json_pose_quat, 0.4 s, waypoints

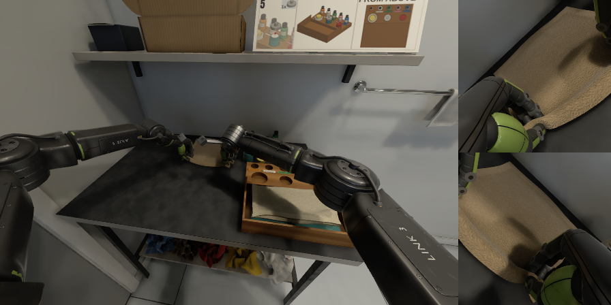R 623 104 16, 1 6 -100, 98 21 3, 2, tips 17 45 121, 21 61 125, 4 63 124, -12 58 122, -27 60 109. L 627 277 16, 1 -8 -100, -97 24 -3, 1, tips 18 -45 121, 22 -60 125, 5 -61 125, -13 -56 122, -28 -57 109. Base. Head 8 35. Camera 110 14 444, 81 11 -58, 14 -99 0
{"right": {"position": [0.623, 0.104, 0.016], "rotation": [0.012, -0.627, -0.778, -0.026], "gripper": 0.002, "thumb": [0.017, 0.045, 0.121], "index": [0.021, 0.061, 0.125], "middle": [0.004, 0.063, 0.124], "ring": [-0.012, 0.058, 0.122], "little": [-0.027, 0.060, 0.109]}, "left": {"position": [0.627, 0.277, 0.016], "rotation": [0.020, 0.617, -0.786, 0.034], "gripper": 0.001, "thumb": [0.018, -0.045, 0.121], "index": [0.022, -0.060, 0.125], "middle": [0.005, -0.061, 0.125], "ring": [-0.013, -0.056, 0.122], "little": [-0.028, -0.057, 0.109]}, "base": [0.000, 0.000, 0.000], "head": [0.140, 0.618]}

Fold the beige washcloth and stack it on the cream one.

{"right": {"position": [0.613, 0.104, 0.037], "rotation": [0.014, -0.628, -0.778, -0.023], "gripper": 0.000, "thumb": [0.019, 0.063, 0.111], "index": [0.021, 0.045, 0.120], "middle": [0.004, 0.054, 0.122], "ring": [-0.012, 0.057, 0.121]}, "left": {"position": [0.617, 0.276, 0.037], "rotation": [0.022, 0.618, -0.785, 0.031], "gripper": 0.000, "thumb": [0.019, -0.065, 0.111], "index": [0.020, -0.043, 0.119], "middle": [0.005, -0.053, 0.121], "ring": [-0.013, -0.055, 0.121]}, "head": [0.140, 0.621]}
